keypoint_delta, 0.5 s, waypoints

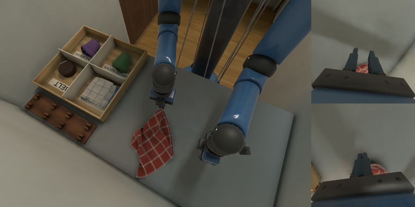R 2 651 256, -3 100 -7, 95 0 -30, 2. L 158 626 48, -3 100 -7, -35 -7 -94, 30. Base. Camera 731, -4 93 37, 100 4 0

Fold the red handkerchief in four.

R502505550506499495498499500 L500500500 B500500500
